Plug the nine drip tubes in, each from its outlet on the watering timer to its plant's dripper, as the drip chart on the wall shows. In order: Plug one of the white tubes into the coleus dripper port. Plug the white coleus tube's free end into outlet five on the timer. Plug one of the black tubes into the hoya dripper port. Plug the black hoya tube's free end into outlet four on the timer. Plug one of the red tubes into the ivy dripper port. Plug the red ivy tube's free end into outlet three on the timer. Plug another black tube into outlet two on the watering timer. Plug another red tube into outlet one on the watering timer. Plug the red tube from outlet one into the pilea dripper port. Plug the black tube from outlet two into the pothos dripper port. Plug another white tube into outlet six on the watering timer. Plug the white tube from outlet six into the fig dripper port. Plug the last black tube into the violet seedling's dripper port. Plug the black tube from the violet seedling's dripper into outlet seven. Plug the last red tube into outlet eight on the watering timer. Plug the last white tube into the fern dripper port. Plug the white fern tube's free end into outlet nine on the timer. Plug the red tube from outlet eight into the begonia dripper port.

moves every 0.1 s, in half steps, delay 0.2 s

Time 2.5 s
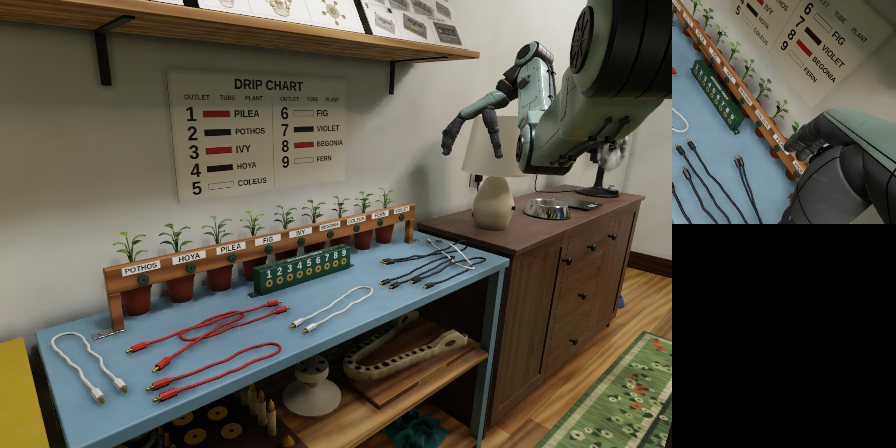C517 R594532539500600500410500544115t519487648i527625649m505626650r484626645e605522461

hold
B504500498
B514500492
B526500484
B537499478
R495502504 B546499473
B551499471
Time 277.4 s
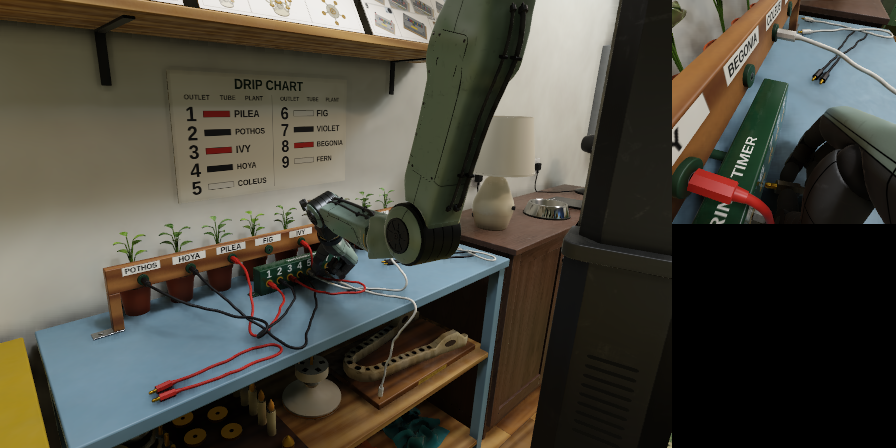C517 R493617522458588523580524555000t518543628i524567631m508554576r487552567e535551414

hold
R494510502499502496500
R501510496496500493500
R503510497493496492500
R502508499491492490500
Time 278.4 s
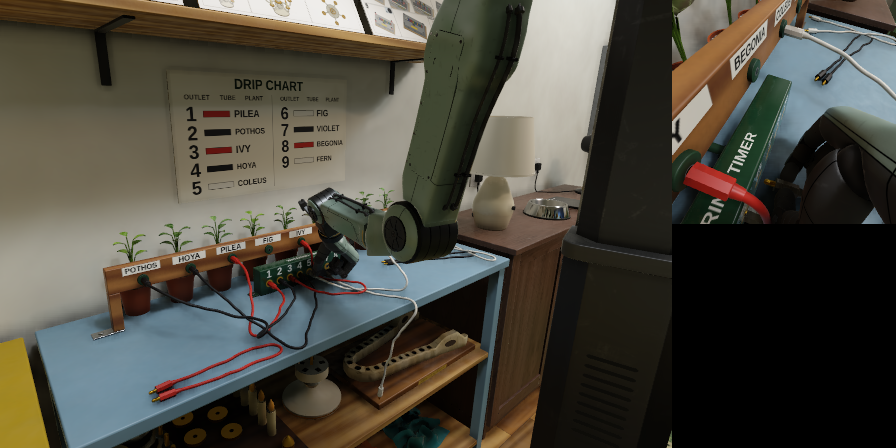C517 R495617521461591516578524557000t521542628i525567631m508554576r487552567e535551415

R496510499504506501500
R494514500510512505500
R490514503509512503500
R487514506504508501500
R485514511502504499500
R483512514
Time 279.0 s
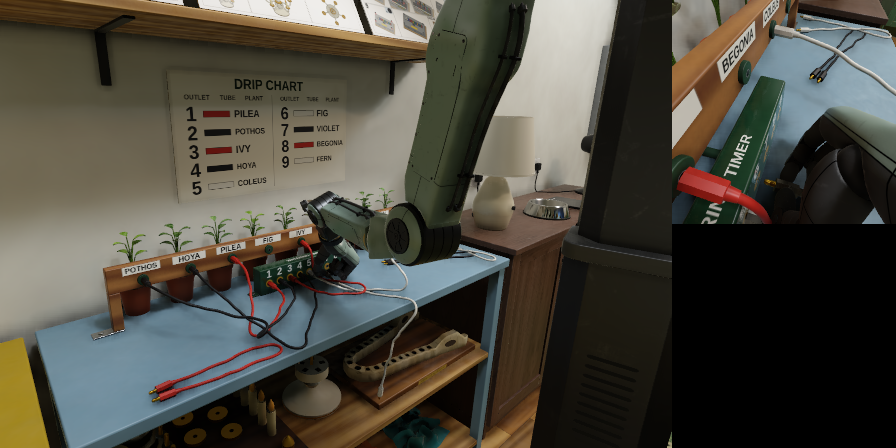C517 R494618521459588523581524553000t520542628i525567631m508554576r487552567e535551414

hold
hold
R486514509
hold
hold
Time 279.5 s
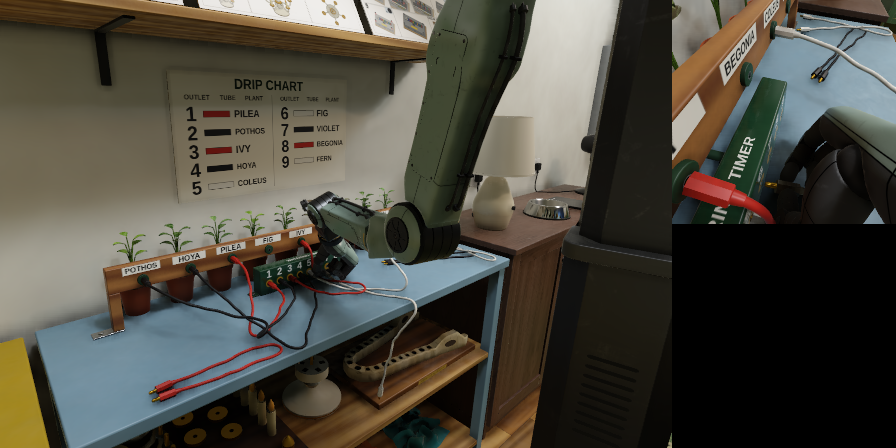C517 R494618522458588523581525554000t518543628i524567631m508554576r487552567e535551414

hold
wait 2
R492510501501502496500
R496510495498498492500
R499508496493494490500
R499506498491492490500
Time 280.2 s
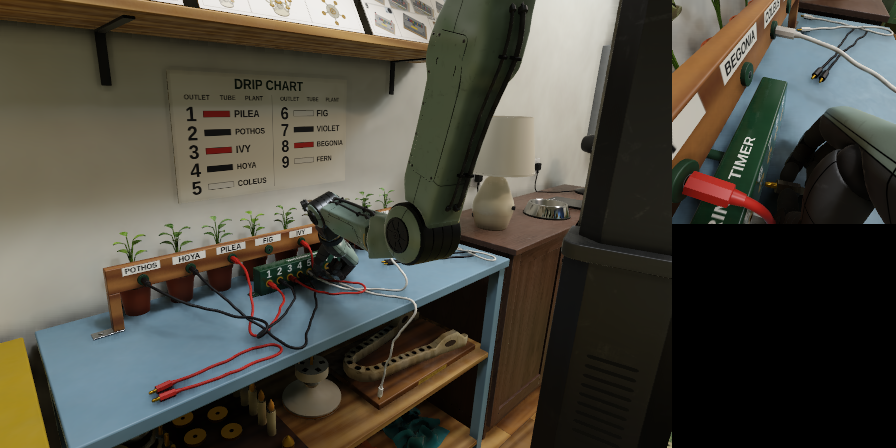C517 R494618522458588522580524554000t518543628i525567631m508554576r487552567e535551414

R497506499494496494500
hold
hold
hold
hold
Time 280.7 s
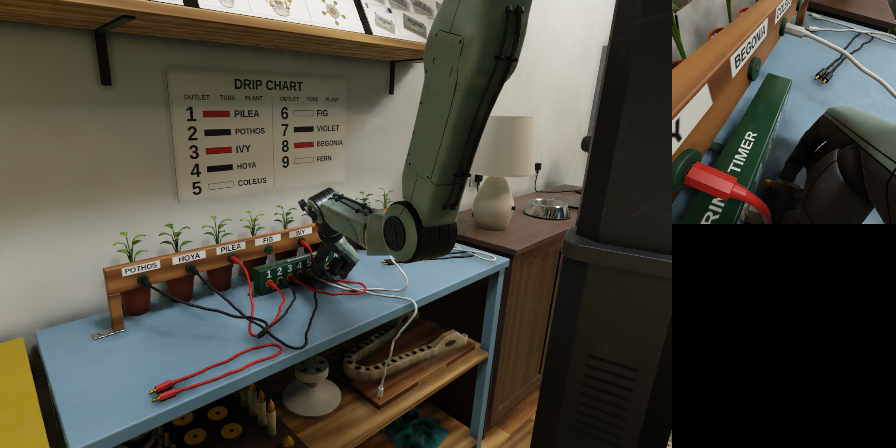C517 R494618521461591515579524557000t520542628i525567631m508554576r487552567e535551415

R496504499506508500500
R492504501511514503500
R490504503511512503500
R488504508507508502500
R485506511
R483506514502502499500
